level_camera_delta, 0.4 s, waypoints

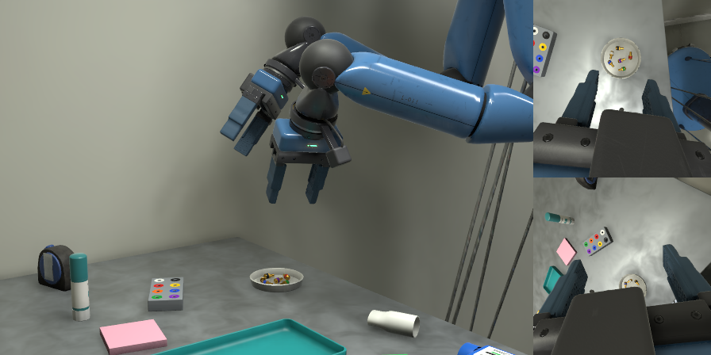R -53 160 1227, -55 80 -24, 18 40 90, 94. L 39 223 1068, -19 89 42, 96 7 28, 55. Camera 390, 0 18 98, 100 0 0

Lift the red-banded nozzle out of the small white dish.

R496588489506489507500 L499598512510490494500
